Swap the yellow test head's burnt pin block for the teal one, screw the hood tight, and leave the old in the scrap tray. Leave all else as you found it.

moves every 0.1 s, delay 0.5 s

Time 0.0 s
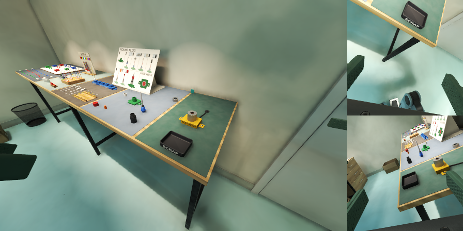C534 R574534290415507553553519583110e623596222 L450528274550572548585468459110e360534246

hold
B500501499
B501503496
B502506492
B503509489
B504512485
B506515481
B507518478
B507520475
B508522472
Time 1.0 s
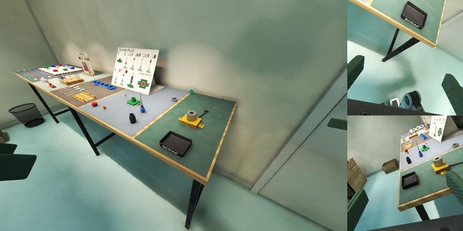C534 R574534290415507553553519583110e623596222 L450528274550572548585468459110e360534246

B509525468
B510527465
B511530462
B512531460
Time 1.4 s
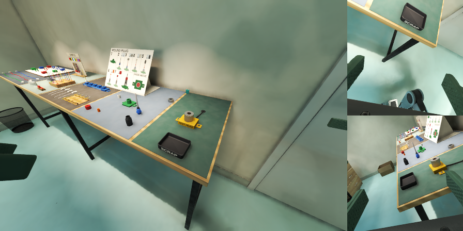C534 R574534290415507553553519583110e623596221 L450528274550572548585468459110e359534248

B513533458
B514534456
B514535455
B514537454
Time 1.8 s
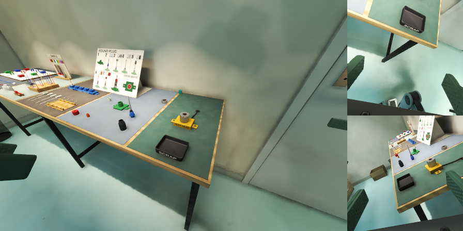C534 R574534290415507553553519583110e622596220 L450528274550572548585468459110e359534249

B514538452
B515538451
B515538451
B515538451
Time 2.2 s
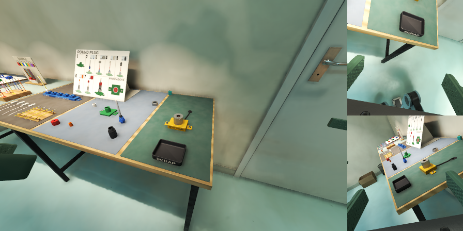C534 R574534290415507553553519583110e622596220 L450528274550572548585468459110e359534249

B515538451
B515539450
B515539451
B515537452
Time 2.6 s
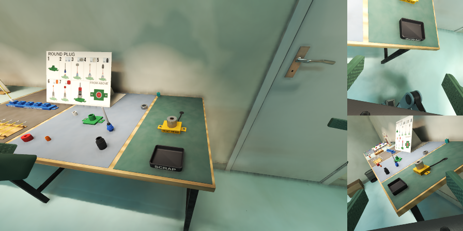C534 R574534290415507553553519583110e622596220 L450528274550572548585468459110e359534250

B514536454
B513535455
B513533457
B513532459
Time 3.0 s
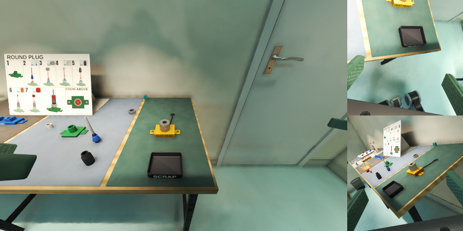C534 R574534290415507553553519583110e622596220 L450528274550572547585468459110e359534249

B512531461
B511529463
B510526466
B509524469
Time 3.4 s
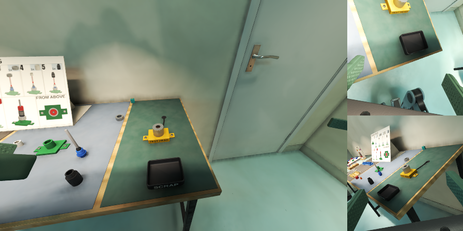C534 R574534290415507553553519583110e622596220 L450528274550572547585468459110e359534249

B508522472
B507520475
B506517479
B505514482
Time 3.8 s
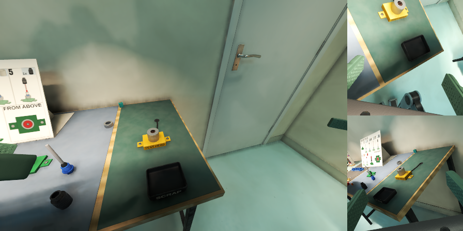C534 R574533290415507553553519583110e623596221 L450528274550572547585468459110e359534248

B504511486
B503508489
B501505493
hold
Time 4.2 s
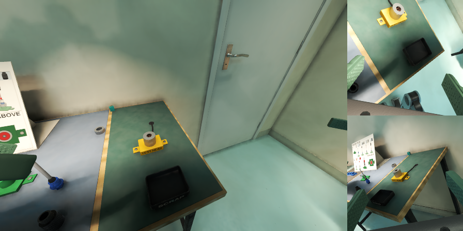C534 R574534290415507553553519583110e623596222 L450528274550572547585468459110e360534246

hold
hold
hold
hold
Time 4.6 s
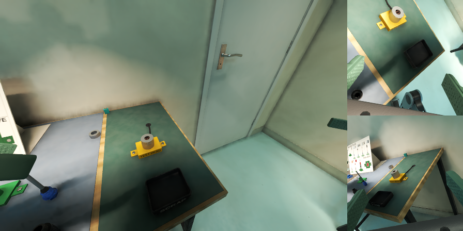C534 R574534290415507553553519583110e623596221 L450528274550572547585468459110e360534246

hold
hold
Le495493490
Le494489481
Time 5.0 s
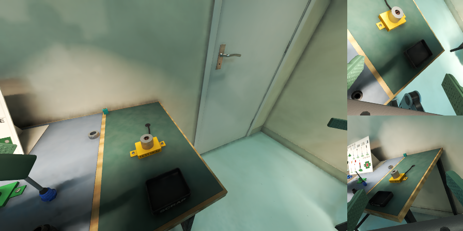C534 R574534290415507553553519583110e623596222 L450528274550572548585468459110e360534246

Le494487481
Le494490483
Le496489484
L499500500e497492487
Le496492486
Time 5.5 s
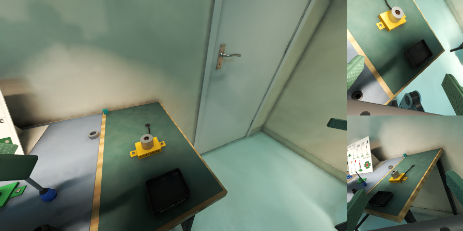C534 R574534290415507553553519583110e623596222 L450528274550573547585468459110e358531242

Le497492487
Le498492488
hold
hold
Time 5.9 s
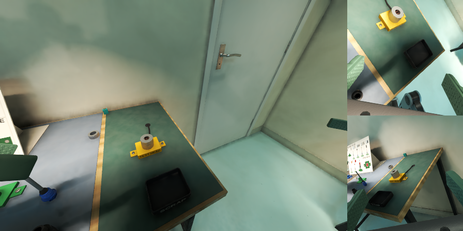C534 R574534290415507553553519583110e623596222 L450528274550573547585468459110e356527236

hold
L504505510505507508495e507499519
L509510522510515518485e514498539
L513514532513523526500e521495548
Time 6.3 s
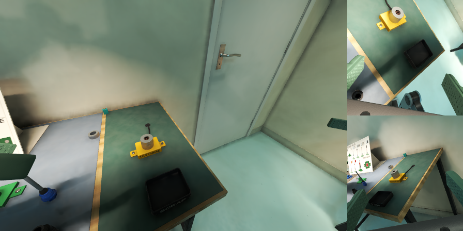C534 R574534290415507553553519583110e623596222 L450528274550573547585468459110e356523231

L515517538515529531490
L516519541513533533500
L516521541510535533490
L517523541506537533500e535496541
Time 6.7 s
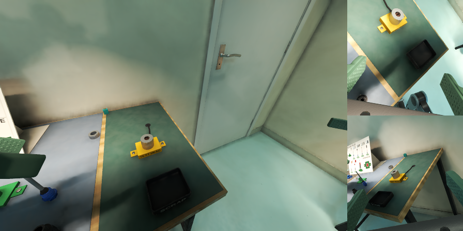C534 R574534290415507553553519583110e623596222 L451530279546575548583482448095e359523240

L516525540501538531493e537497537
L516527539496540529500e538501535
L516529537491541525493
L515531535486541521500
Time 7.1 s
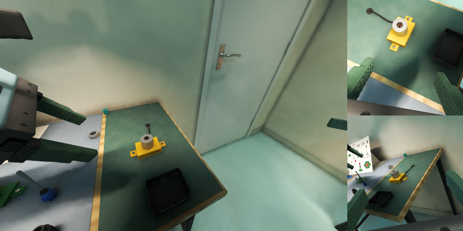C534 R574534290415507553553519583110e623596222 L459539298527586544539532413075e372521260

L514530532483539517497
L511525524484531511500e538505520
L508517516487522506500e528496511
L503507508493511503500e516494505
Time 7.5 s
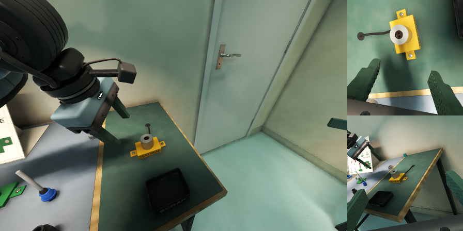C534 R574534290415507553553519583110e623596222 L467550314511596524470526408061e389522276

Le505496501
hold
hold
L506508495
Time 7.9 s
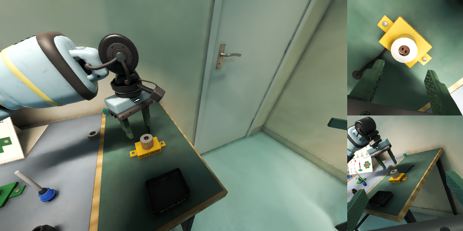C534 R574534290415507553553519583110e623596222 L471560324501600500432500426058e406524285

L512516491
L511522492500501500500
L506524495
L502521497
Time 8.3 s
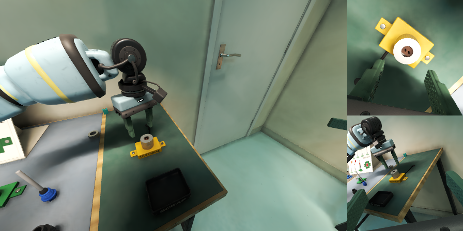C534 R574534290415507553553519583110e623596222 L472560324500600500432500427058e407522285

L500516499
L500508500
hold
hold
